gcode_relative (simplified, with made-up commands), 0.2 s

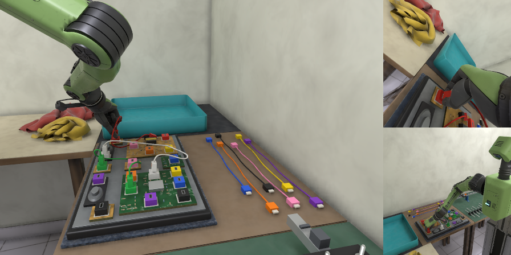R 328 -433 66, -2 -33 -94, 99 -15 4, 5, tips 11 34 125, 15 63 127, 6 45 62, -10 43 56. Base. Camera -525 -492 359, 92 -23 -32, -25 -97 -1

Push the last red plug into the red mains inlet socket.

G91 G1 X0.7 Y1.8 Z3.0 A0.0 B0.0 C0.0 S0.0
M100 (thumb) 0.1 1.9 -0.1
M100 (index) -0.3 -1.2 -0.9
